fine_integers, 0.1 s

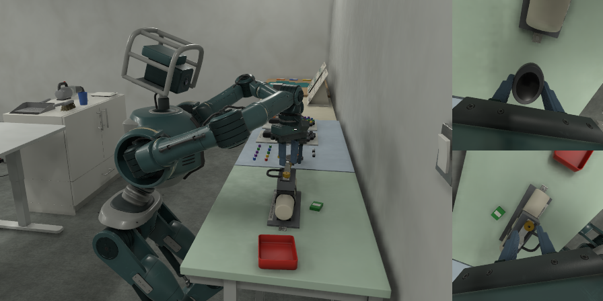R 453 -36 188, 1 -1 -100, -68 -73 0, 36. L 445 248 95, 0 0 -100, -100 -4 0, 54. Base. Camera 537 -1246 598, -22 93 -30, 97 23 0
45333,-3611,18789,29224,-11450,124,3630,44500,24793,9535,-22629,21792,-33,5383,0,0,0

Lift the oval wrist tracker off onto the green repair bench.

45370,-3672,18638,29254,-11468,153,3630,44423,27671,5429,-22605,21784,-9,4418,-17,14,1
